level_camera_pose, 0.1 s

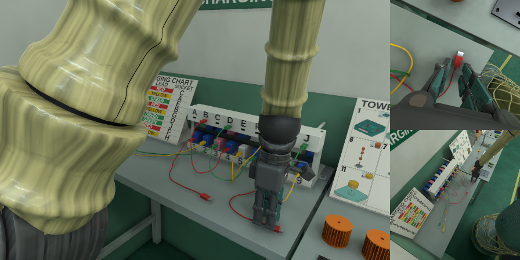R 178 404 524, 0 100 0, -52 0 -86, 27. Base. Camera 435, 1 34 94, 100 -2 0
R545601381500600500448500414027 B500500500

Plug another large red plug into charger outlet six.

R545604380500600500449500414027
